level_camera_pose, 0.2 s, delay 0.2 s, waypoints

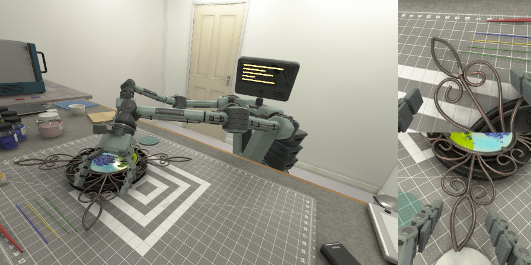R -304 348 762, 15 71 -69, -98 1 -19, 64. L -225 353 381, -12 70 -70, -99 0 17, 116. Camera 403, 4 39 92, 99 -11 0
R424587441515571431402501481064 L444588345488570430401500517116

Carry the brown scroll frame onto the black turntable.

R423573446515571431402501480064 L445575351488570430401500516116
